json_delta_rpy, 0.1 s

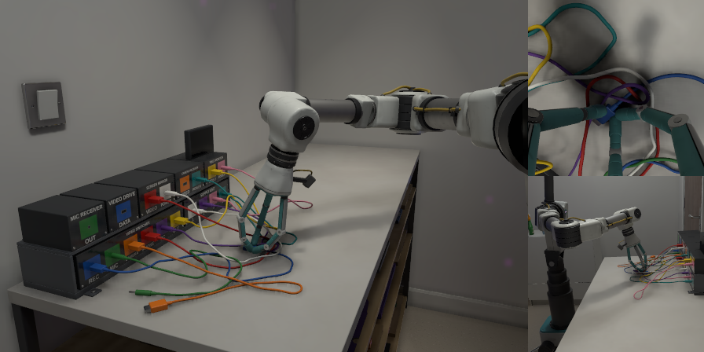R 549 -230 13, 32 0 -95, -26 96 -8, 6, tips 0 -20 197, 6 2 199, -2 0 200. Base. Camera 199 548 393, 37 -89 -25, -93 -38 -1

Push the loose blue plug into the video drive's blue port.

{"arm": {"position": {"x": 1.4, "y": 3.2, "z": 0.5}, "grip": 0.07}}
